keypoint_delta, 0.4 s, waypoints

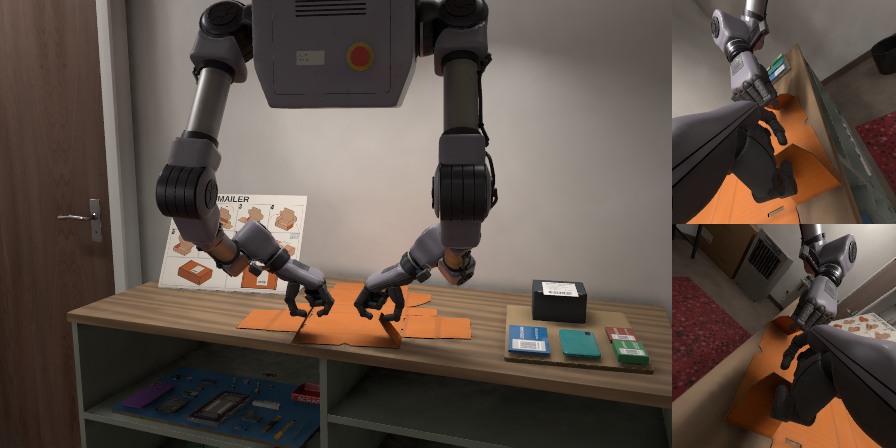R 88 448 1379, -11 99 13, -95 -14 27, 11, tips 15 27 109, 22 64 110, 5 43 74, -11 40 66, -27 38 59. L -55 448 1406, 15 99 8, -99 14 10, 12, tips 15 -27 108, 22 -64 109, 5 -43 74, -11 -40 66, -27 -38 59. Base. Camera 498, 0 17 99, 100 1 0

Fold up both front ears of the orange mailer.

R476529504491499503507501498t500506498i500495498m500500497r500500497l500500498 L525528495505499499491501501t500495499i500505498m500500497r500499498l500500498 B500500500
